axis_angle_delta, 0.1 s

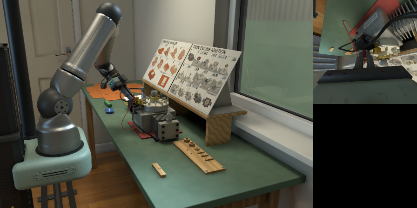R 388 292 171, 51 -49 -71, 69 72 0, 9. Base. Camera 41 -996 539, 33 90 -29, 94 -35 0

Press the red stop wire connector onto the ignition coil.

position: 0.0 0.0 -0.7; rotation: 0.05 0.98 -0.17 0.3; gripper: 0.0
base: 0.0 0.0 0.0
